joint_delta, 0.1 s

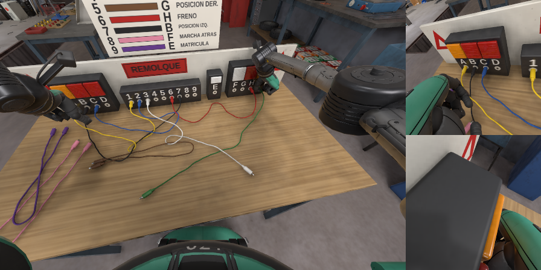R joints 91 16 -100 32 -114 74 -70, 714 -273 31, 19 18 -96, 16 -98 -15, 0, tips 16 36 105, 19 56 108, 7 45 63, -10 44 56, -22 42 51. L joints 141 93 -134 135 -130 82 -80, 437 354 139, 19 -16 -97, -64 -77 0, 13, tips 17 -27 106, 17 -67 107, 6 -44 74, -10 -41 66, -22 -39 60. Torso joints 256. Base. Head 0 46. Camera 126 0 452, 61 0 -79, 0 -100 0

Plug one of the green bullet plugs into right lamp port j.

R491445507399509484454500t505520488i504480486m500500500r500500500l500500500 L499497499496501497500499t499500500i500500500m500500500r500500500l500500500 B500500500
